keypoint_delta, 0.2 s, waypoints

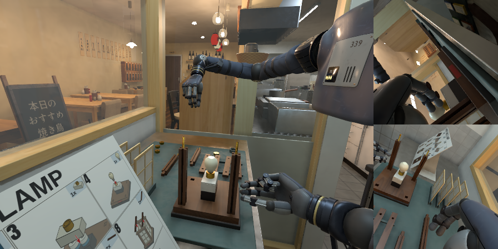R 44 121 848, 6 99 -12, -44 -8 -89, 35, tips 15 22 125, 24 71 125, 6 71 126, -10 41 65, -22 39 59. L 154 280 424, -97 4 25, -25 -7 -97, 30, tips 15 -24 125, 24 -69 126, 6 -69 125, -10 -41 58, -22 -40 52. Base. Camera 380, 1 24 97, 100 -2 0

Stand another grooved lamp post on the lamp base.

R487522492505498478496496494t500500500i500500500m500500500r500500500l500500500 L519473495499499496502500506t500503500i500497500m500497500r500501505l500501503 B500500500
